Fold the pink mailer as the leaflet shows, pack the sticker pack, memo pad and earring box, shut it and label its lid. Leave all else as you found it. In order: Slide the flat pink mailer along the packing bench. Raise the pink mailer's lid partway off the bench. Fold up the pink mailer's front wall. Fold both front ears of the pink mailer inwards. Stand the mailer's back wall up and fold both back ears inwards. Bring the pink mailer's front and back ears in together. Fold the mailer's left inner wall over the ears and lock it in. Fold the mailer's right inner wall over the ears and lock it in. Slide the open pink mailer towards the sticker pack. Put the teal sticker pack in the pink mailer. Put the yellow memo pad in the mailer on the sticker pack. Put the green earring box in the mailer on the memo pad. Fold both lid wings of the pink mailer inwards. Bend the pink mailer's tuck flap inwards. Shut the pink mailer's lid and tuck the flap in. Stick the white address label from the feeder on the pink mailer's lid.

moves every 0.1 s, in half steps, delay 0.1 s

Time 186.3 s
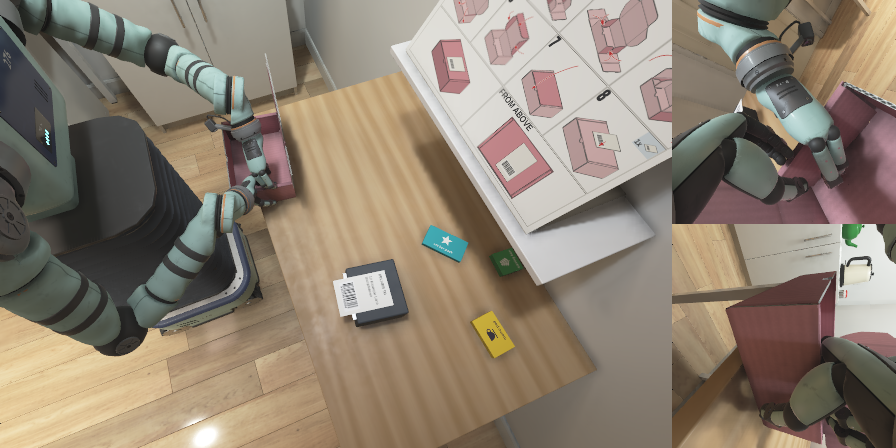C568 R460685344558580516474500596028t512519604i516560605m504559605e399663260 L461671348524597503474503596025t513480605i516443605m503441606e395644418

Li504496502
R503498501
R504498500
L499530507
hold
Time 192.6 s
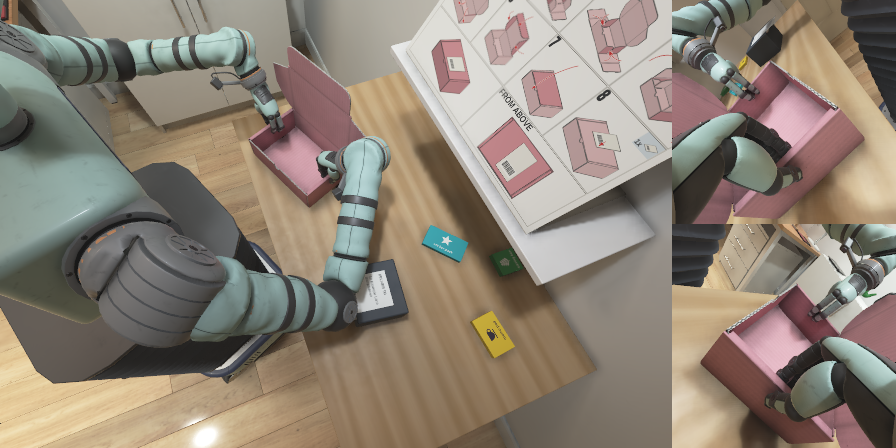C568 R497677352499600500430500572004t513529604i518545606m502546605e499651269 L458677391500600500430500572004t513468604i519452605m504451605e372640408

hold
Rt501519493i498485494m501493497
Rt500503499i500497499m500499499
Rt500499500i501501500m500501500
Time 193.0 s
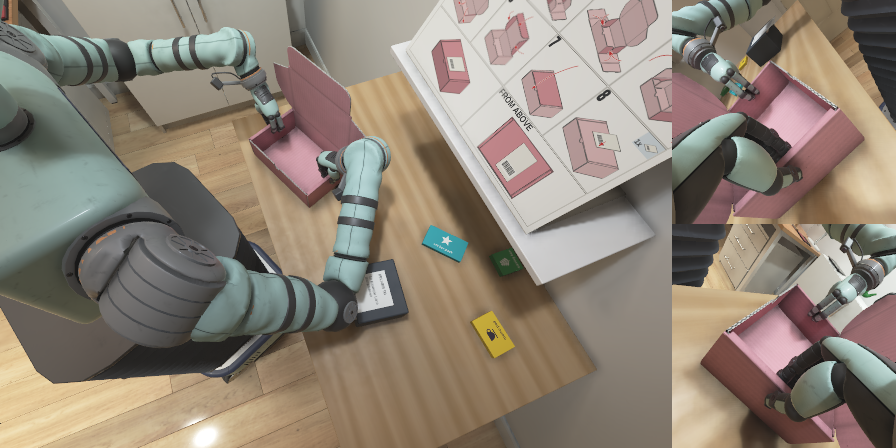C568 R497677352499600500430500572004t513529604i517546606m502546605e499651269 L458677391500600500430500572004t513468604i519452605m504451605e372640408

Rt500499500i501501500m500501500
Rt500498500i500502500m500502500
Rt500498500i500502500m500502500
Rt500493499i500510499m500508499
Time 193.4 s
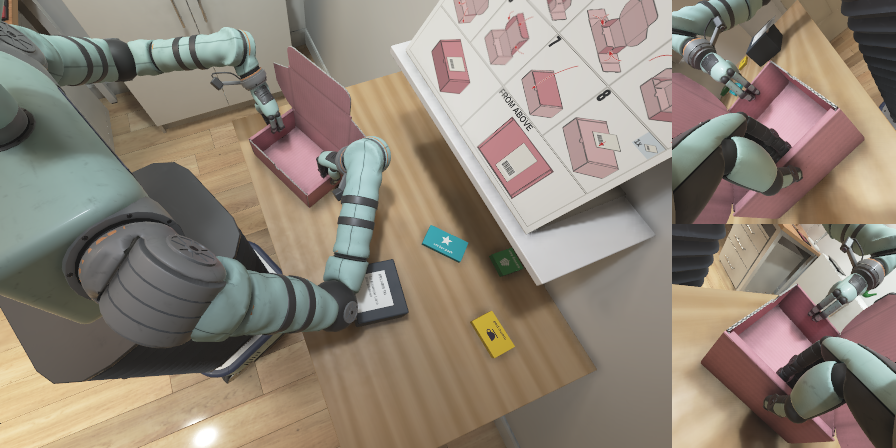C568 R497677352500600499430500572009t513527604i518548606m502549605e499651269 L458677391500600500430500572004t513468604i519452605m504451605e372640408

R497496499t500489500i500516498m501514499
Rt500485500i500518498m501514500
Rt500485500i500516499m501516500
Rt500491500i500509500
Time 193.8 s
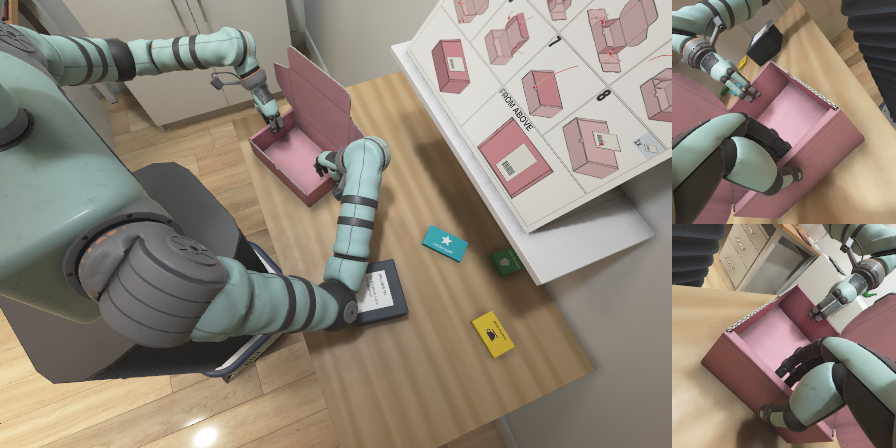C568 R497677352500600499430500572036t513515604i518564605m503562605e499651269 L458677391500600500430500572004t513468604i519452605m504451605e371640408

hold
hold
hold
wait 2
R500482496500502500500t500496500i500503500m501503500
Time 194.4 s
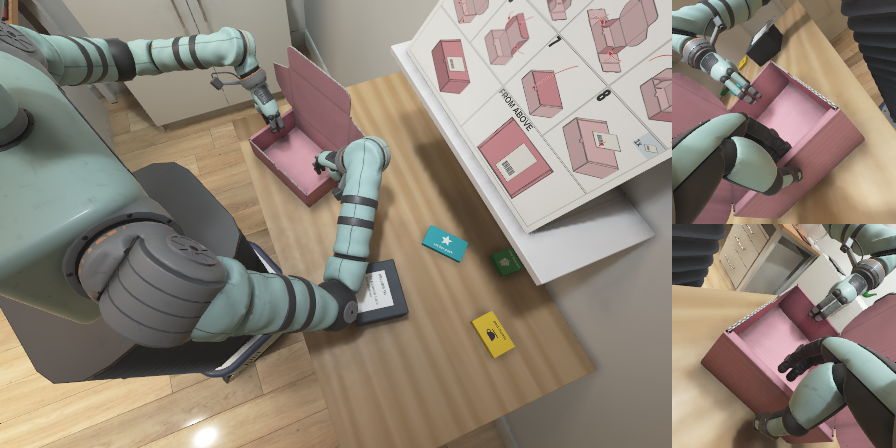C568 R497677352500600499430500572050t512508604i518571605m503571605e499651269 L458677391500600500430500572004t513468604i519452605m504452605e371640408

R501442488497510499500t500491500i500509500m501509500
R514426478496520497500t500487500i499511500m500512500
R545458465496532497500i500510500e521482465
R574494456495540498500i500505500e505494455
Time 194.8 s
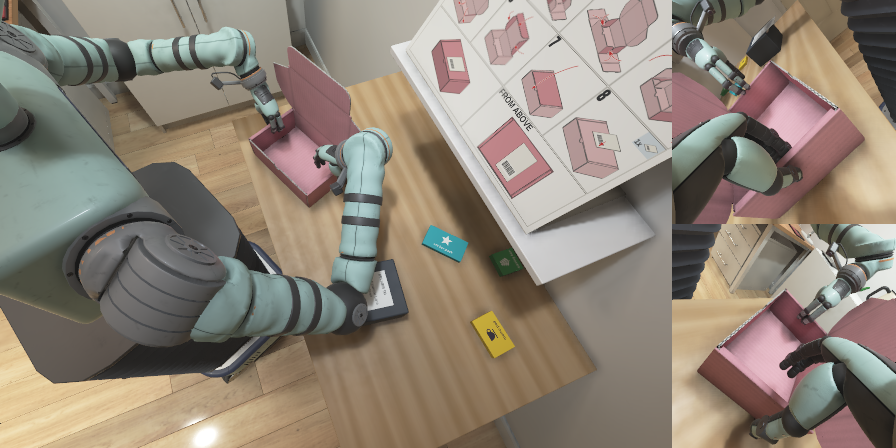C568 R498668350501600498437502577065t512501605i518578605m504578605e504647267 L458677391500600500430500572004t513468604i519452605m504451605e371640408

R590510452495544498500e503496454
R595514452494544496500e500496458
R595514452496544495500e498496463
R593514453496546497500e496496469
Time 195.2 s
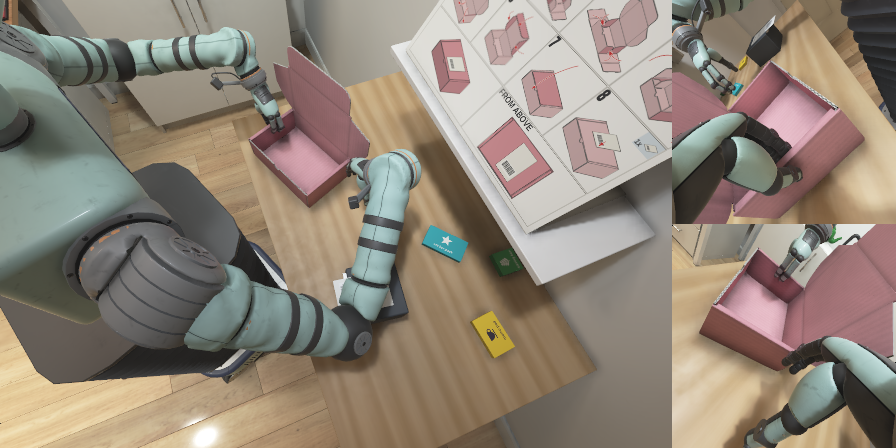C568 R517669340501600494465506593076t512495604i518583605m503583605e505646256 L458677391500600500430500572004t513468604i519452605m504452605e371640408

R595516452498546496500e496498473
R595516452500544496500e494500478
R595514452503544496500e492502484
R595514452507544497500
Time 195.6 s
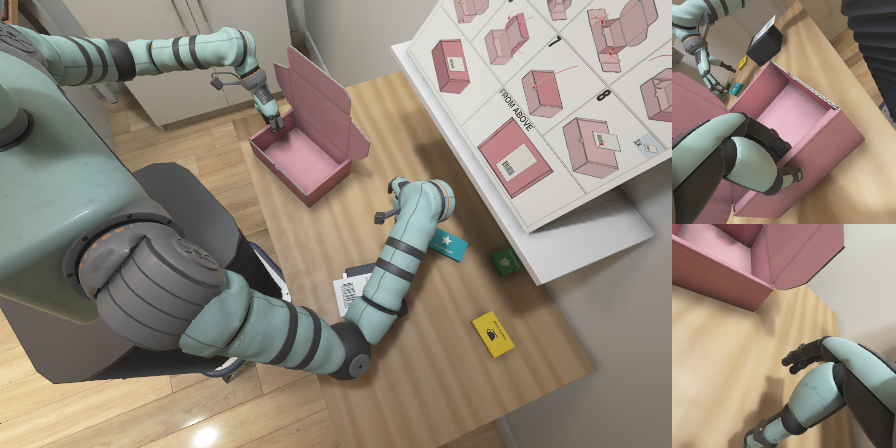C568 R538673329500600492499508600076t512495604i518583605m503583605e504645250 L458677391500600500430500572004t513468604i519452605m504451605e371640408

R592516451507544497500
R590514452507544497500
R584512458505542496500 Lt504472485m500511494
R566510466505532496500
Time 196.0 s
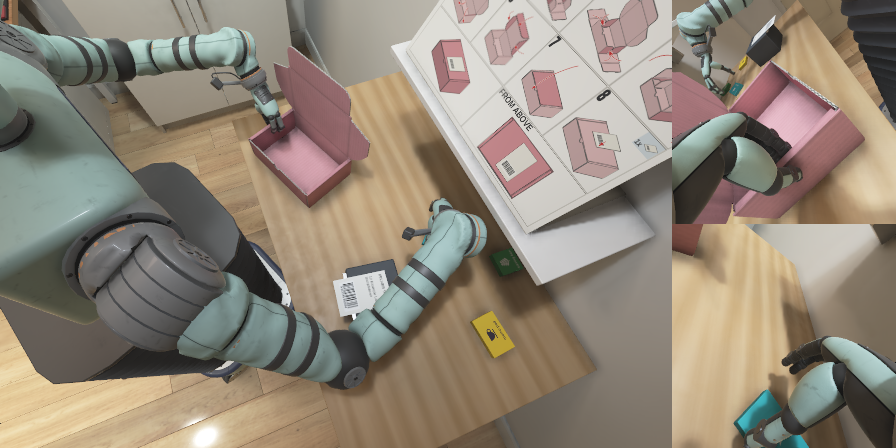C568 R559676319499600498532502595076t512495604i518583605m503583605e503645247 L458677391500600500430500572004t513468604i519452605m504451605e372640408

R533504482503516496500
hold
hold
R496496502
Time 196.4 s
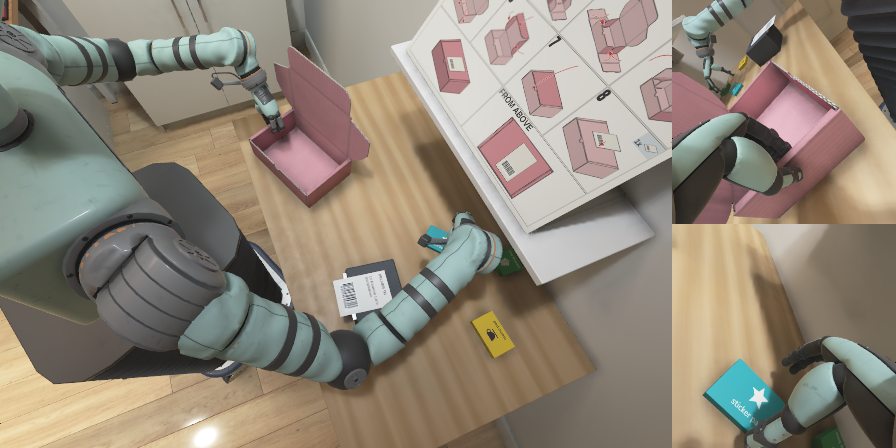C568 R569678314500600500546500589076t512495604i518583605m503583605e504644247 L458677391500600500430500572004t514468604i519452605m504452605e372640408

hold
hold
R496494500
hold
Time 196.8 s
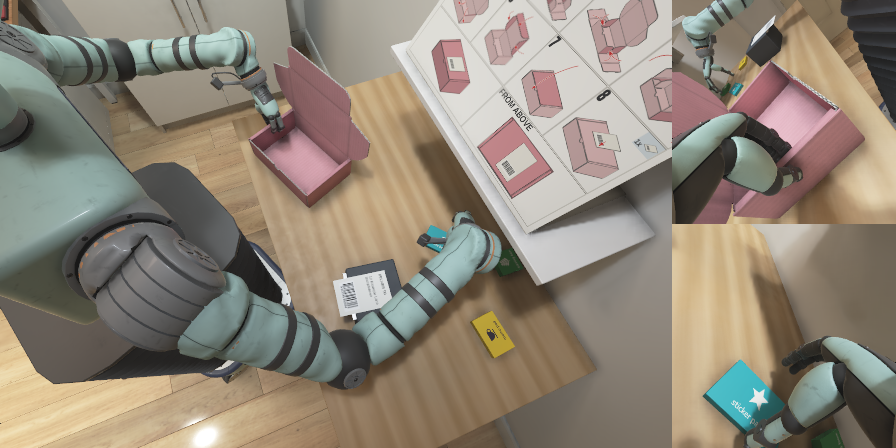C568 R568678315500600500546500589076t512495604i518583605m503583605e504645247 L458677391500600500430500572004t514468604i519452605m504452605e372640408

hold
hold
R501526497500502500500e491512513
R502550495501504502500t500503500i500496500m500496500e485520516
R498546496t500506500i500494500m500494500
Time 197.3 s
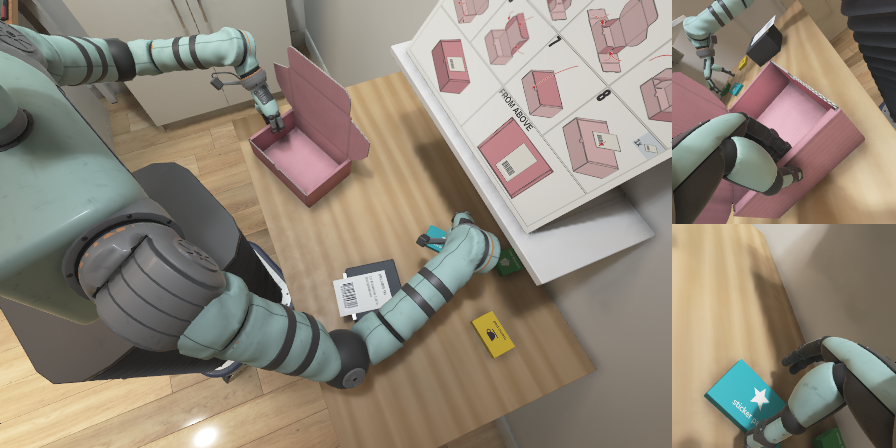C568 R568681314500600500546500589076t512495604i518583605m503583605e503646248 L458677391500600500430500572004t514468604i519452605m504452605e372640408

R499532498i500494500
R497514499t500505500i500494500m500494500
Rt500505500i500494500m500495500
Rt500505500i500494500m500495500
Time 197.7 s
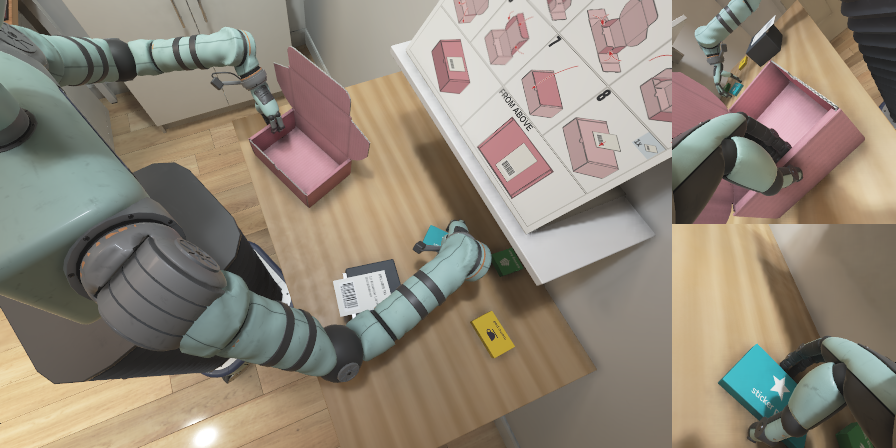C568 R569689314499600500547500588064t513501604i518576605m503577605e501648249 L458677391500600500430500572004t514468604i519452605m504452605e372640408

Rt500505500i500494500m500495500
Rt500505500i500494500m500495500
Rt500501500i500499500m500495500
Rt500502500i500499500m500500501
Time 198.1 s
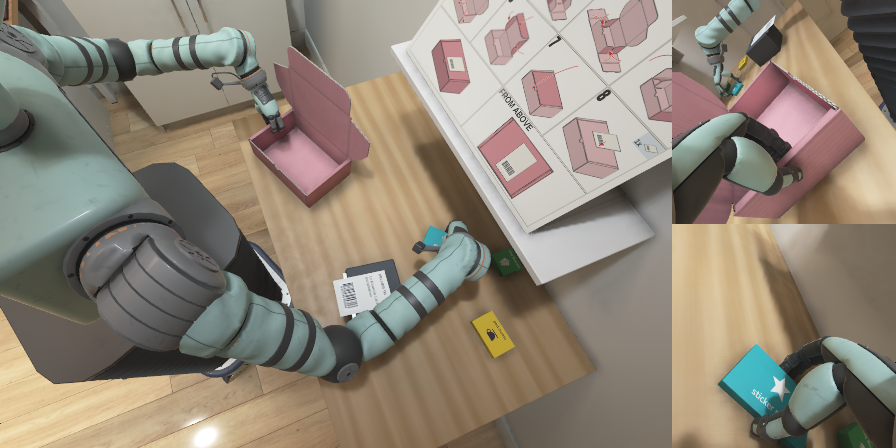C568 R568689314499600500547500588054t513504604i518570605m503570605e501648249 L458677391500600500430500572004t514468604i519452605m504452605e372640408

R498494501t500509500i500495500m500499500
R498484501t501516500i500491500m500497500
R499470498t501519499i499489499m500495499
R499450498t501517499i499489499
R497438499i499487499m500493499
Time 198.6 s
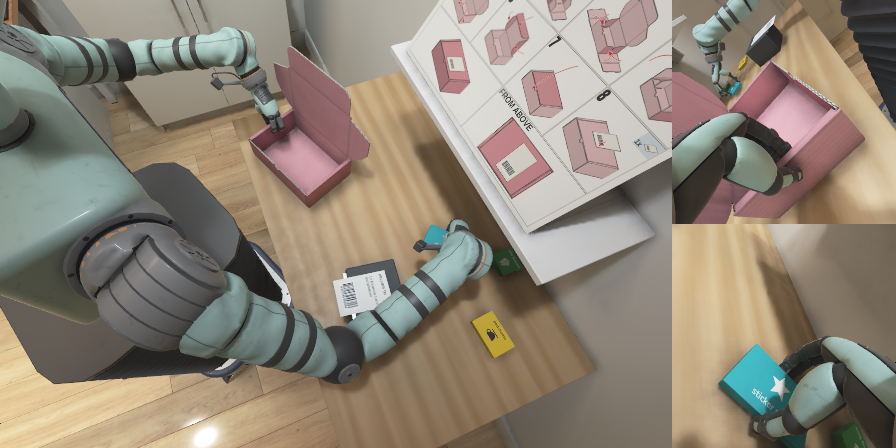C568 R569686314500600500547500588051t513507605i518570605m503571605e501647249 L458677391500600500430500572004t514468604i519452605m504452605e372640408

R497454499t501517498
R498478501i500488499
hold
R497496499
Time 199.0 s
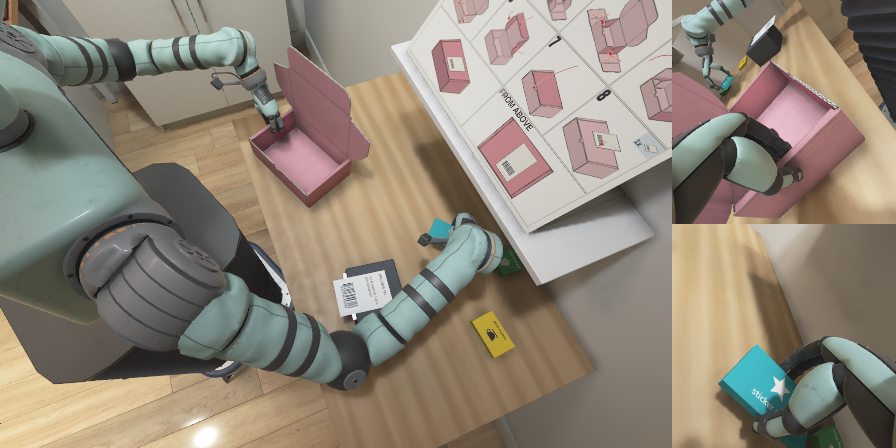C568 R569677314500600500547500588051t513506605i518569606m503570605e504645247 L458677391500600500430500572004t514468604i519452605m504452605e372640408

hold
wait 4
R499496498
hold
hold
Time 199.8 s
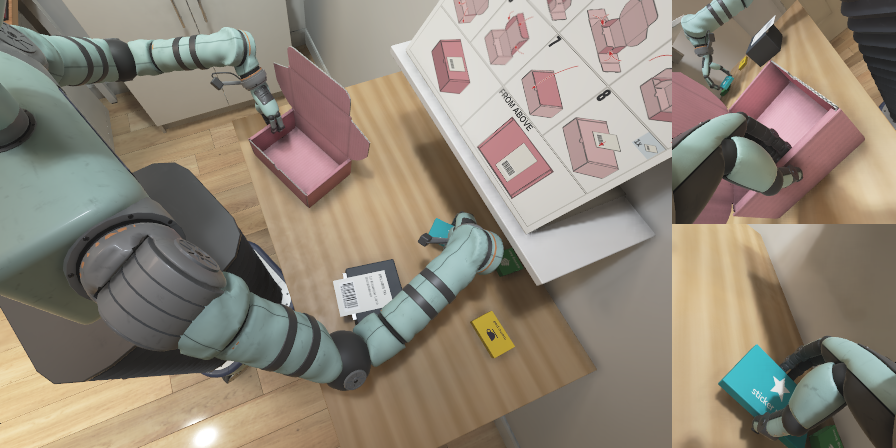C568 R569677314499600500547500588051t513506605i518569606m503570605e504645247 L458677391500600500430500572004t514468604i519452605m504452605e372640408

hold
R456490519500504500500
R415484541500508500500e466528499
R403480547499510498500e463530507
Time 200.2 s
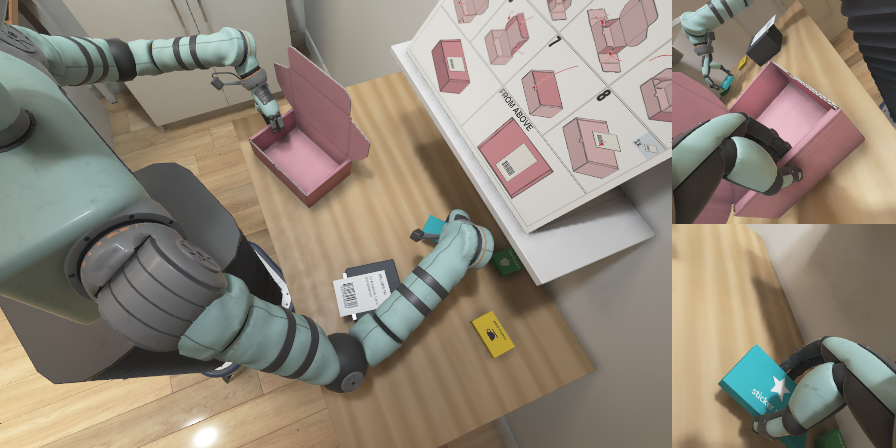C568 R562676317499600500549500587051t513506605i518569606m503570605e502646246 L458677391500600500430500572004t514468604i519452605m504452605e372640408

R401480548500508500500e469526510
R401482548501508502500e472526516
R403482547499508503500e472526525
R404482546498508501500
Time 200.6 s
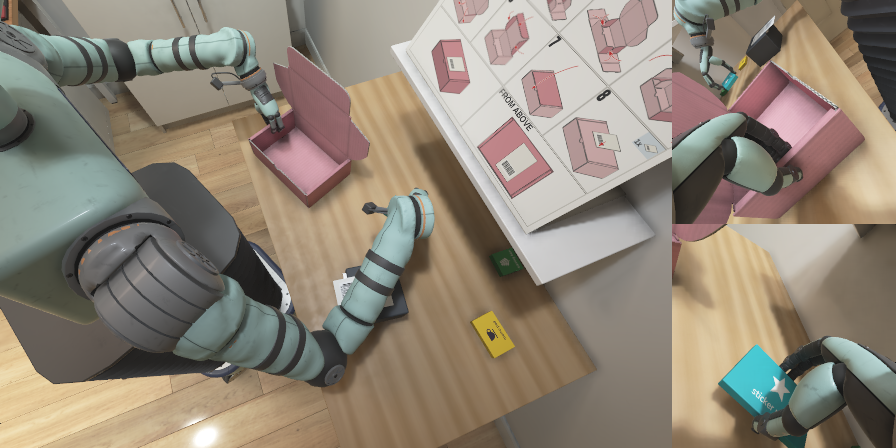C568 R541672327500600500555500583051t513506605i518569606m503570605e494652248 L458677391500600500430500572004t514468604i519452605m504452605e372640408

R403482548500508500500
R403482547501508502500
R404480546501508502500
R404482546500510500500
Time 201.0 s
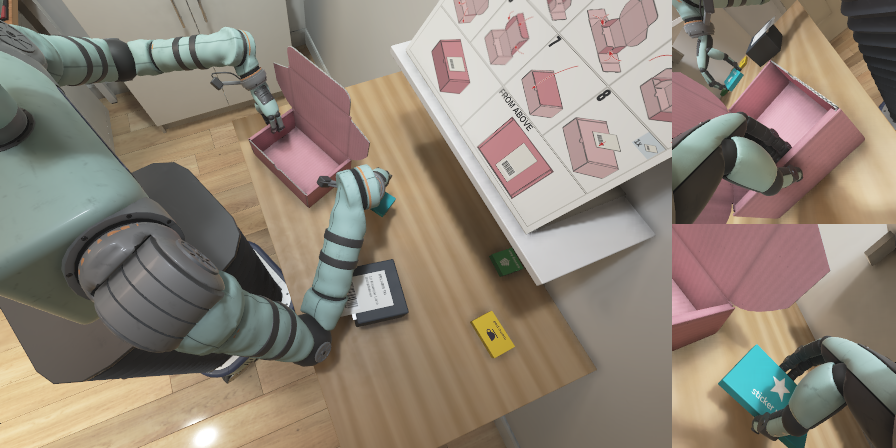C568 R520669338500600500561500579051t513506605i518569606m503570605e487658255 L458677391500600500430500572004t514468604i519452605m504452605e372640408

R405482548500510500500
R408484553501508502500
R412488558501508502500e474506566
R418494564498508501500e507492561
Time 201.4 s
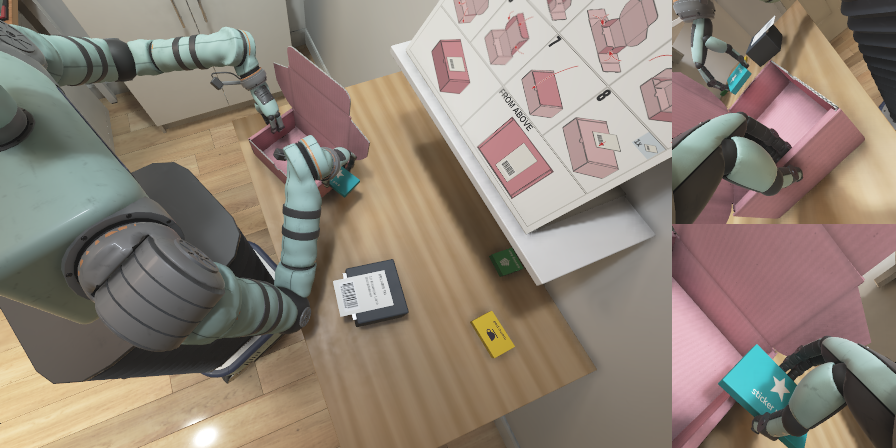C568 R499666350500600500567500575051t513506605i518569606m503570605e477663269 L458677391500600500430500572004t514468604i519452605m504452605e372640408

R424502568500508500500e521482563
R434512567501506502500e529476557
R445524557501506502500t500517499m501494499e534474548
R464546540e529480524
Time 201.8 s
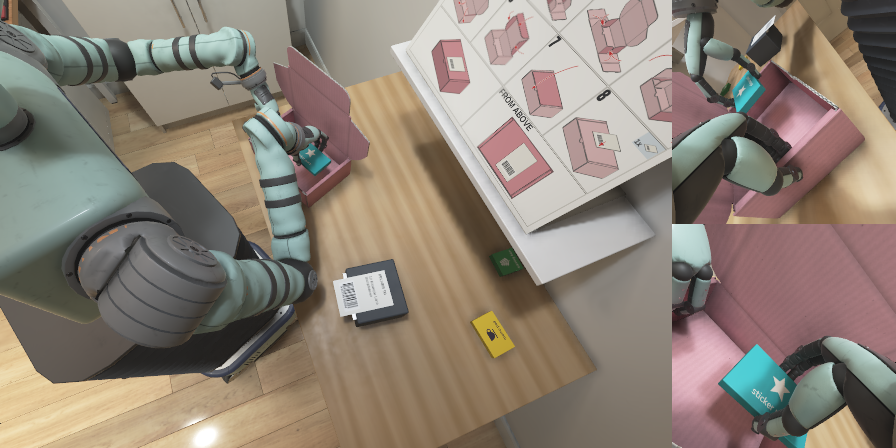C568 R483668365500600499571500571051t513506605i518569606m503570605e480660283 L458677391500600500430500572004t514468604i519452605m504452605e372640408

R480564523501502502500e521490501
R492568511e511500490
R499562503e504504485
R500544500
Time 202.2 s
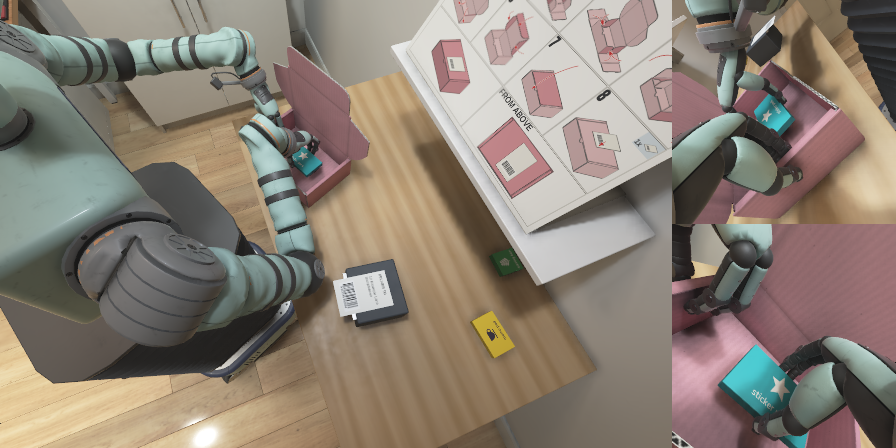C568 R479682370500600499572500569051t512506605i518569606m504570605e483657285 L458677391500600500430500572004t514468604i519452605m504452605e372640408

R499528498t500513499i500491499m500496499
Rt500505500i500497500m500499500
R501502497t500499500i500501500m500501500
R501498497t500499500i500502500m500501500
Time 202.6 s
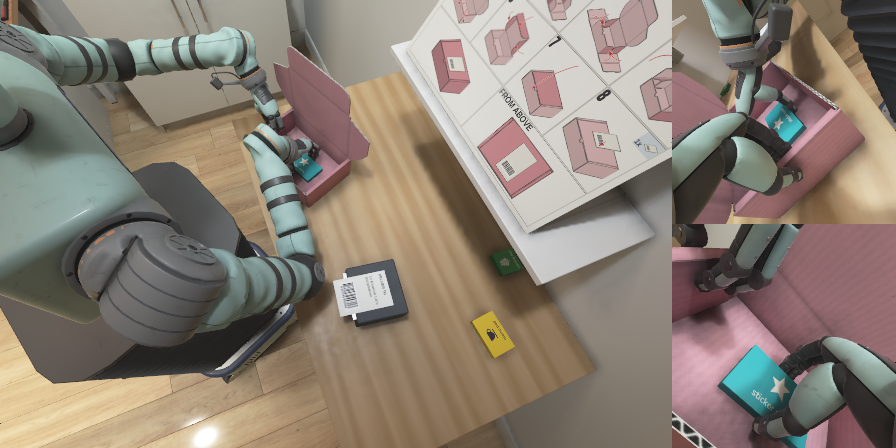C568 R478687370500600500572500569052t512506605i518570606m504571605e484658284 L458677391500600500430500572004t514468604i519452605m504452605e372640408

Rt500498500i500502500m500502500
Rt500498500i500502500m500503500
Rt500495500i500507500m500507500
Rt501492500i500510500m500509500
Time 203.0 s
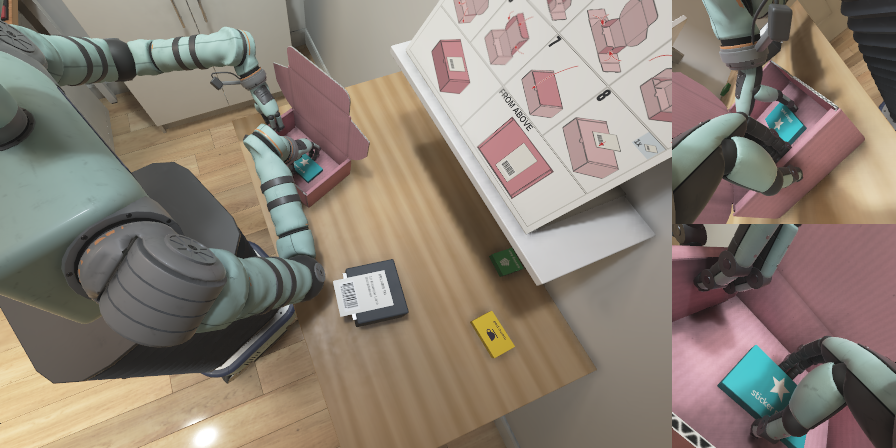C568 R479687370500600500572501569057t512503605i518572606m504573605e484658283 L458677391500600500430500572004t514468604i519452605m504452605e372640408

Rt501495500
Ri499504500
hold
hold
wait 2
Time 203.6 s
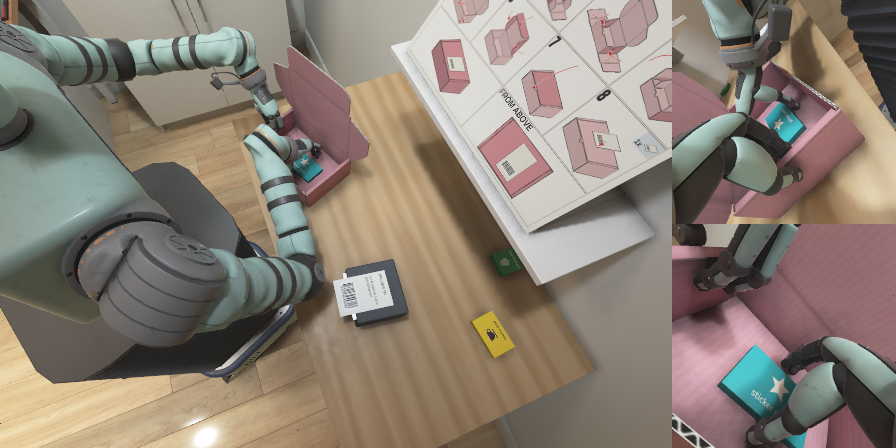C568 R479687370500600500572501569072t513497605i517582606m504581605e484658283 L458677391500600500430500572004t514468604i519452605m504452605e372640408

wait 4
R502454495
R506412490t500498500i500502500m500502500e501496515
R517412476500502500500e508494507
R532430460500504500500t500498500
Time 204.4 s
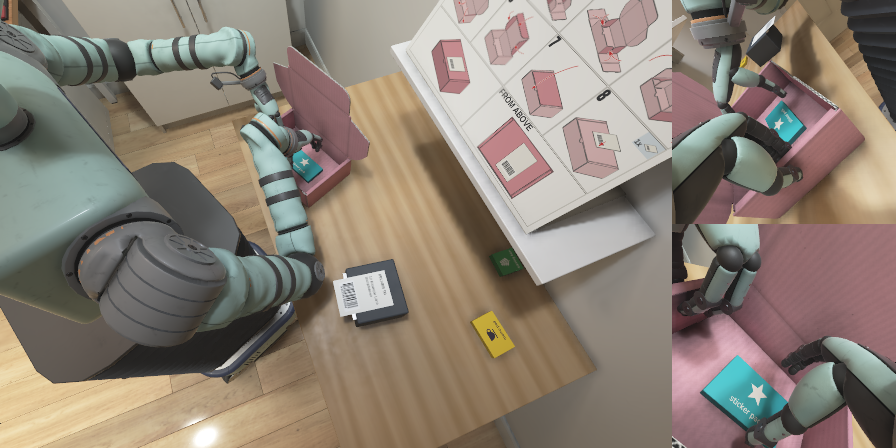C568 R480676369500600500572500569074t513496605i517583606m504582605e483657285 L458677391500600500430500572004t514468604i519452605m504452605e372640408

R548452444500504500500
R561468429500506500500
R567480421499506498500e528498433 Lt505472486i498519491
R572486419499506498500e535490425
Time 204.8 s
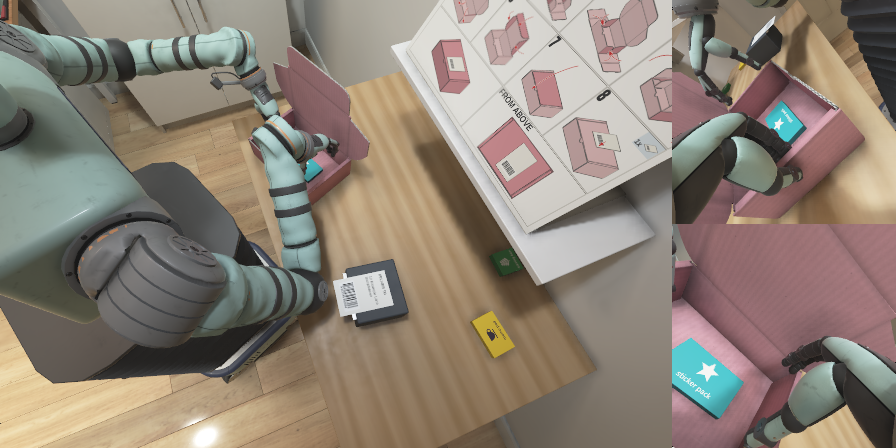C568 R491666356499600501575500567076t513495605i518584606m504583605e485658277 L458677391500600500430500572004t514468604i519452605m504452605e372640408

R575492420498506501500e535486421
R574494422498508501500e534480419
R575496424499508498500
R577498425499506498500 Lt505472485i500520490
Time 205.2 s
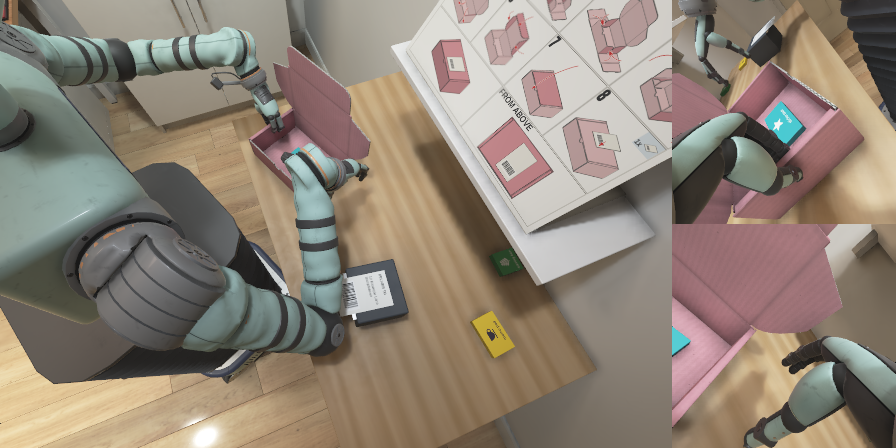C568 R508665338499600500578501563076t513495605i518584606m504583605e493655259 L458677391500600500430500572004t514468604i517452605m504452604e372640408

R577500425500506500500
R575498424500506500500
R575498424499506498500
R575500426499508498500
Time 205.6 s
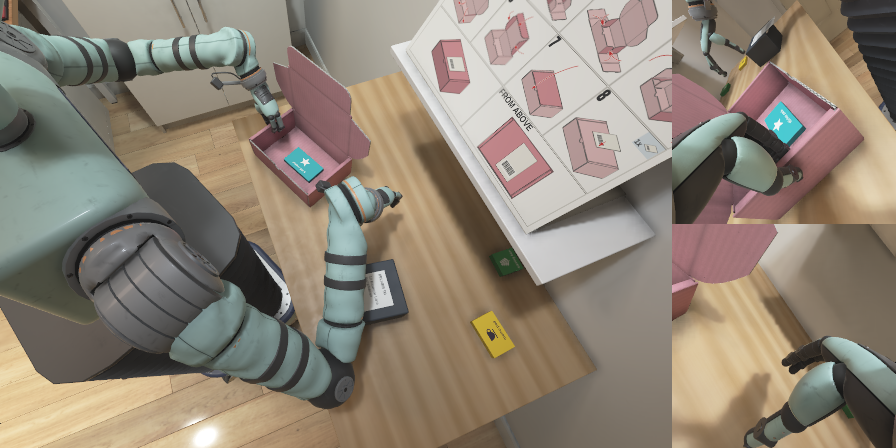C568 R525665322499600500580501559076t513495605i518584606m504583605e497648240 L458677391500600500430500572004t514468604i517452605m504452604e372640408

R577498425499508498500
R575498426499506498500
R575498426500506500500
R575498424500508500500
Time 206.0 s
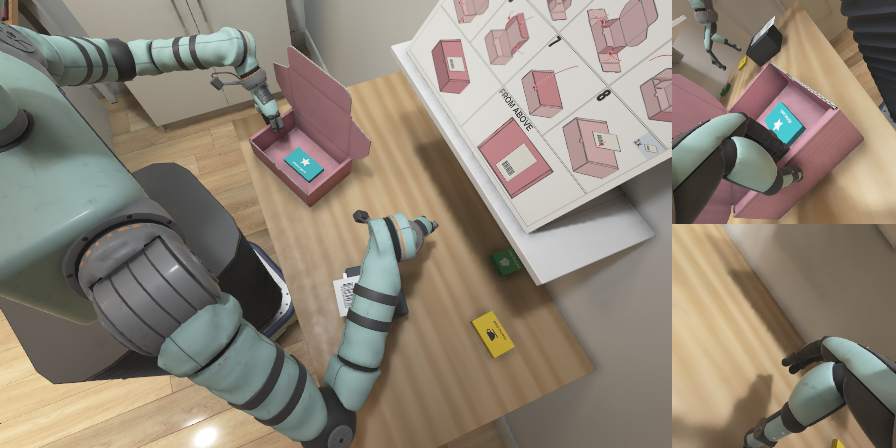C568 R543666305499600500583501555076t513495605i518584606m504583605e497639226 L458677391500600500430500572004t514468604i517452605m504452604e372640408

R575498424499508498500
R575500426499506498500
R575498426499506498500e499484485
R573498425499506498500e503488492
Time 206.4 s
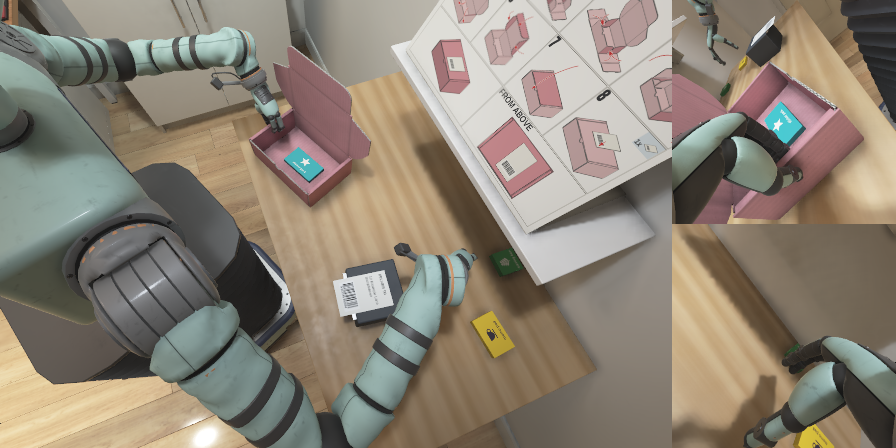C568 R560666288499600500586501551076t513495605i518584606m504583605e497633218 L458677391500600500430500572004t514468604i517452605m504452604e372640408

R573498425499506498500e509486496 Lt504472486
R574498427499508498500e514486502
R575498426499508498500e520486508
R571498431499506498500
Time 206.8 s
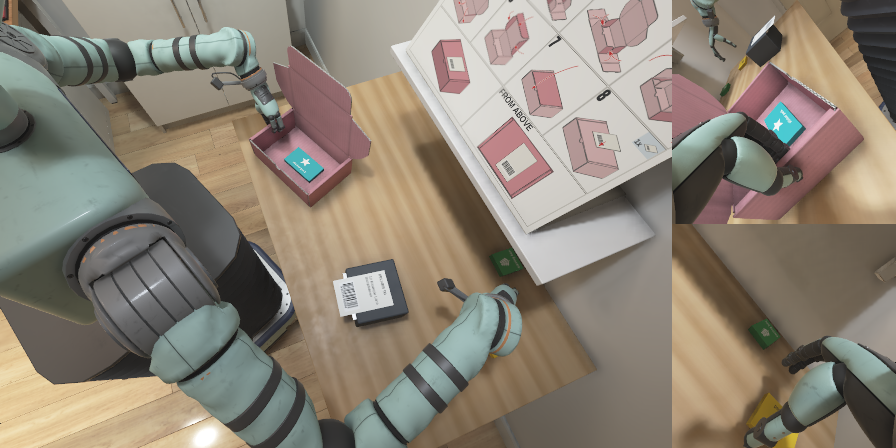C568 R578666272499600500588501547076t513495605i518584606m504583605e498629217 L458677391500600500430500572004t513468604i517452605m504452604e372640408

R551498449499504498500
R531496467
R513496485499502498500
hold
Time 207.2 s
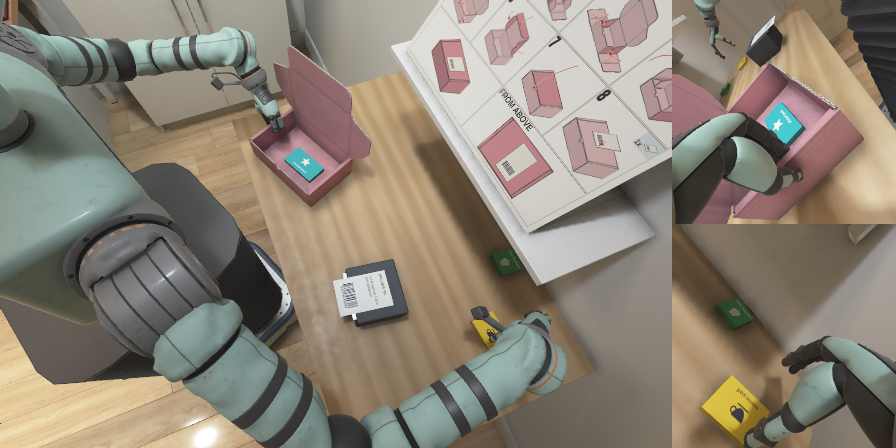C568 R588667261500600501590500544076t513495605i518584606m504583605e502627218 L458677391500600500430500572004t513468604i517452605m504452604e372640408

hold
hold
hold
R496496502
hold
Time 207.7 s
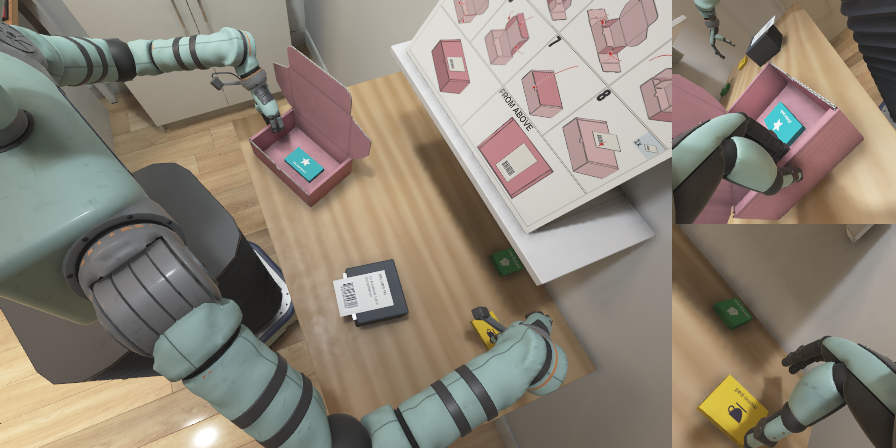C568 R588667261500600500590500544076t513495605i518584606m504583605e502627219 L458677391500600500430500572004t513468604i517452605m504452604e372640408

hold
hold
R497534499
R498572496498502501500
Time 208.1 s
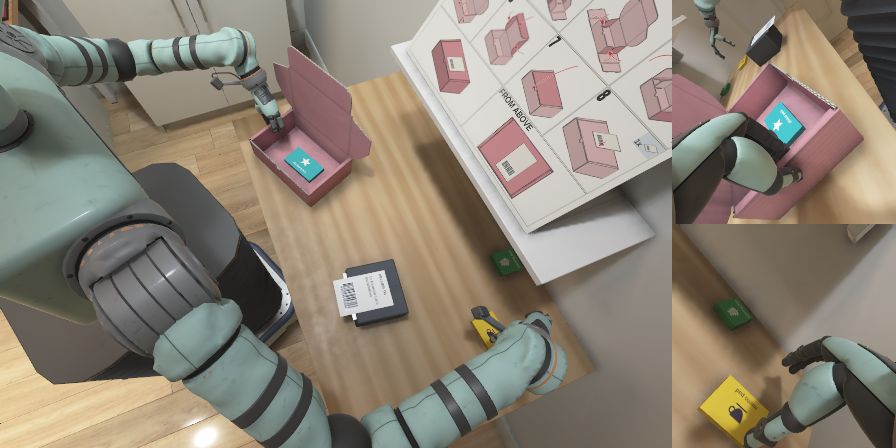C568 R588668262500600500590500544076t513495605i518584606m504583605e502627219 L458677391500600500430500572004t513468604i517452605m504452604e372640408

R498576496
R498566496t500502500i500498500m500497500 Lt503472485m499510495
R496552497t500505500i500496500m500495500
R496536500
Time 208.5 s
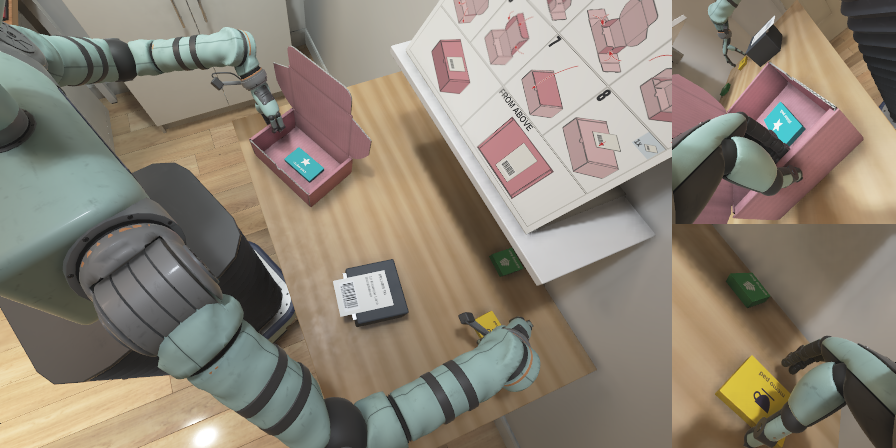C568 R588685261499600500590501543074t513496605i517582606m504582605e500633223 L458677391500600500430500572004t513468604i517452605m503452604e372640408

R496516500t500504500i500497500m500495500 Lm501508497
R497502499t500504500i500497500m500495500
Rt500504500i500497500m500495500
Rt500504500i500497500m500495500
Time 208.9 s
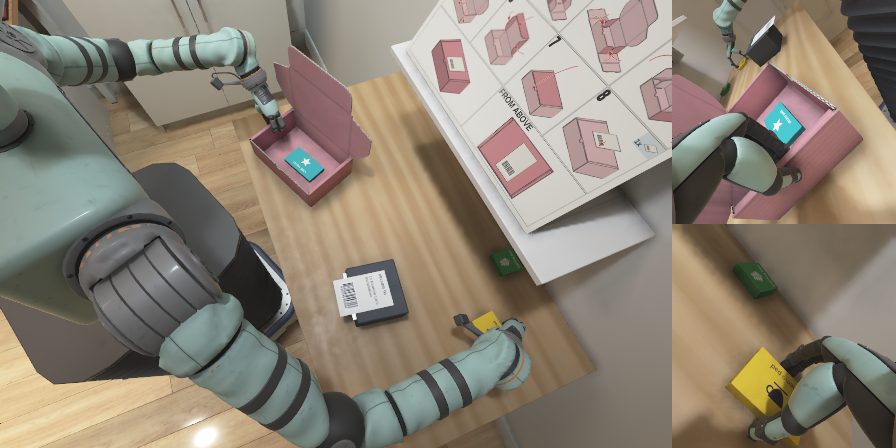C568 R588688261499600500590501543063t513501605i517578606m504576605e500636225 L458677391500600500430500572004t512468604i516452605m502452605e372640408

Rt500504500i500497500m500495500
Rt500504500i500497500m500495500
Ri500497500m500495500
R497494499t500499500i500497500m499500500
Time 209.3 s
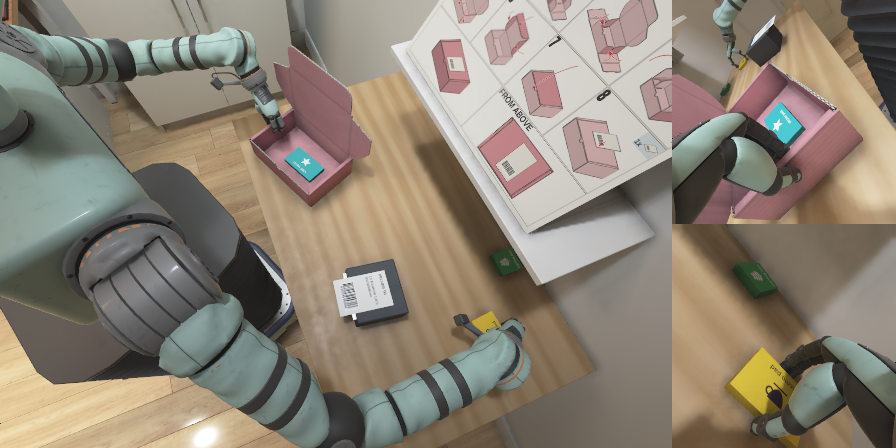C568 R588688261500600500590501543055t513505605i517574606m504571605e500636225 L458677391500600500430500572004t512468604i516452605m502452605e372640408

R497484499i500497500m500501500
R498470501i500497500
R498450501i500497500
R498432501i500496500
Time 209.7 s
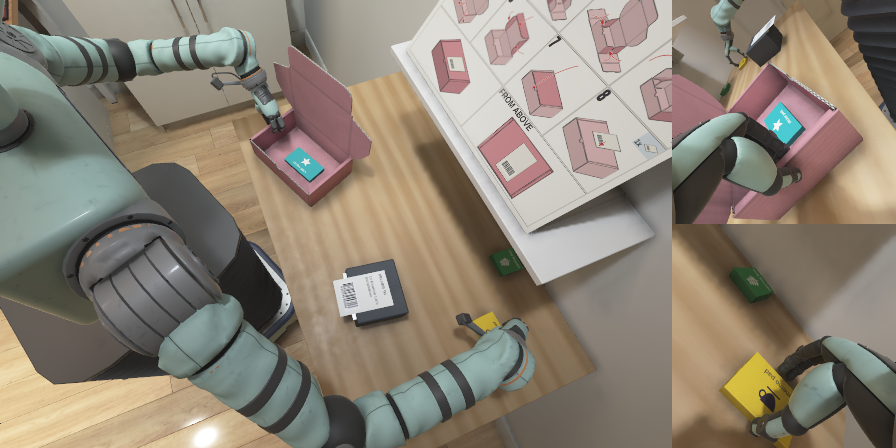C568 R588684261500600499590501543055t513504605i517571606m504571606e500634224 L458677391500600500430500572004t512468604i516452605m502452605e372640408

R498424501
R496426500i500496500e507476488
R497430499i500495500 Lt503473486i500520490m501509495
R498440501i500495500
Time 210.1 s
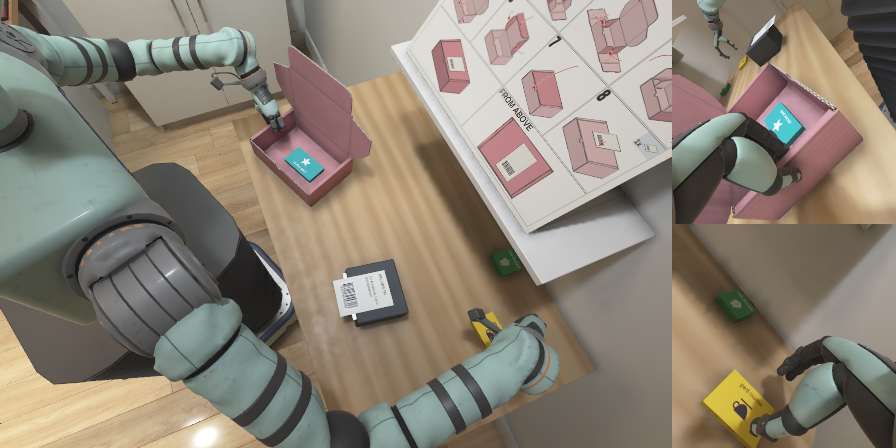C568 R588669261500600500590500543053t513504605i517567606m504571605e501629219 L458677391500600500430500572004t512468604i516452605m502452605e372640408

R498464501t500499500i500494500
R498486501i500494500
Ri501493500
Ri501493500
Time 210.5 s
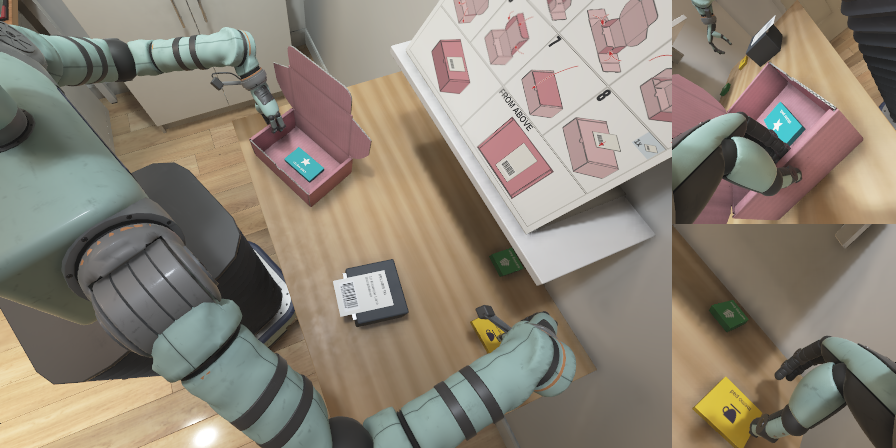C568 R588663261500600499590501543050t513504605i517560606m504571605e502625218 L458677391500600500430500572004t512468604i517452605m502452605e372640408

Ri500493500
Rt500499500i500493500
Ri500493500
Ri500493500
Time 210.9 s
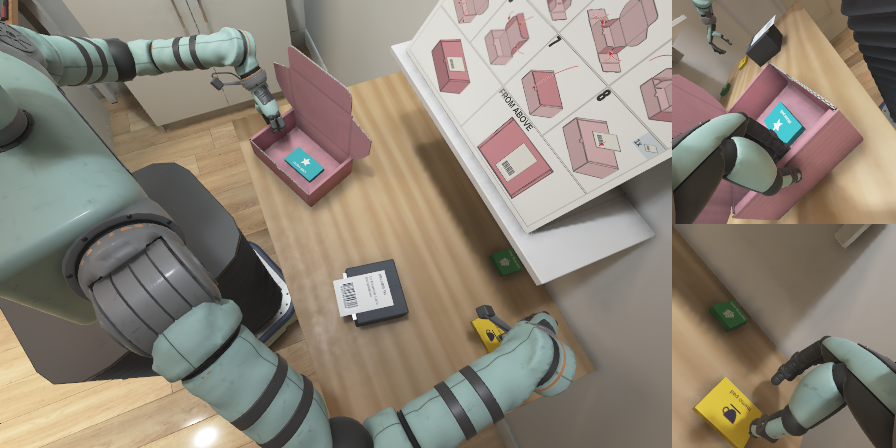C568 R588663261500600500590501543046t513503605i518551606m504571605e502625218 L458677391500600500430500572004t512468604i517452605m502452605e372640408

Ri500493500
Ri500494499m500499500
Rt500508500i499494497m500497499
Rt500502500i500497499m500496500
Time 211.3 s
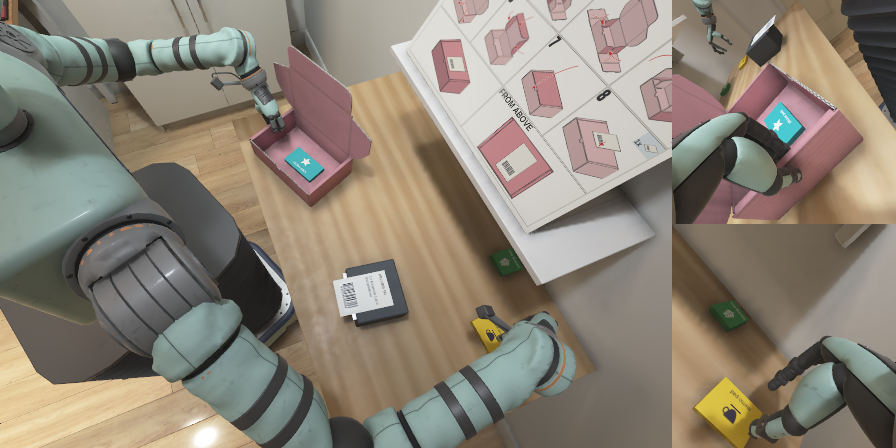C568 R588663261500600500590501543042t513503605i518543606m504571605e502625218 L458677391500600500430500572004t512468604i517452605m502452605e372640408

Rt500504500m500495500
Rt500505499m500495500
Rt500505500m500495500
Rt500506500m500495500
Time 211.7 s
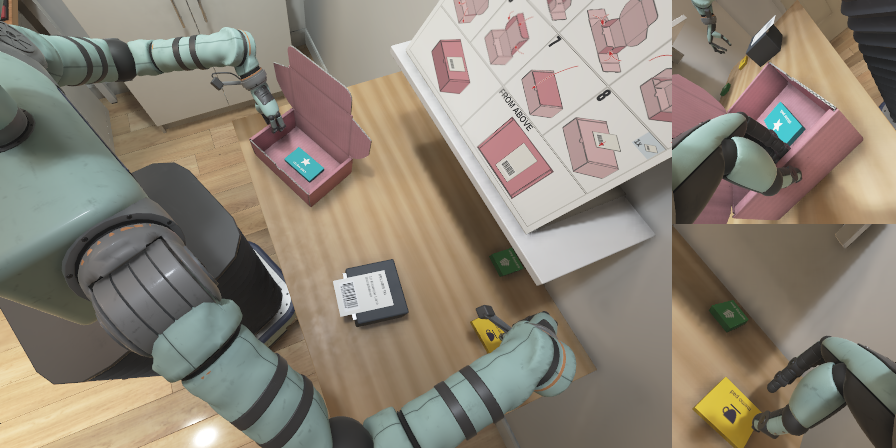C568 R588663261500600500590501543032t513509605i518542605m504565605e502625218 L458677391500600500430500572004t512468604i517452605m502452605e372640408

Rt500507500m500495500
Rt500507500m500495500
Rt500507500m500495500
Rt500506500m500495500
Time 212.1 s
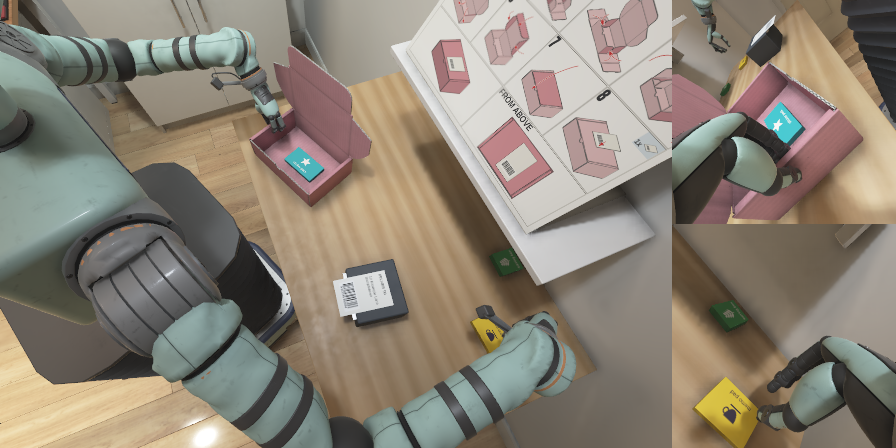C568 R588663261500600500590501543022t513516605i518542605m504559605e502625218 L458677391500600500430500572004t512468604i517452605m502452605e372640408

Rt500506500m500495500
Rt500506500m500495500
Rt500506500m500495500
Rt500506500m500495500
